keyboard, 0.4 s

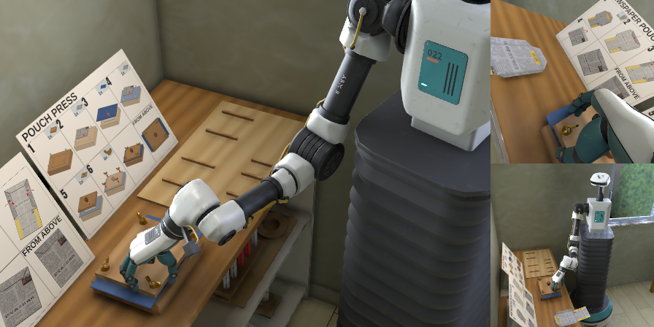R -210 1140 1006, 0 100 0, -99 0 -14, 61, tips 15 8 125, 24 84 125, 7 85 126, -10 40 66, -21 39 59. Base. Camera 2001, -1 63 77, 100 1 0

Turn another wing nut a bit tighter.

> d1 r12 q7 x1 middle -1 -1 0
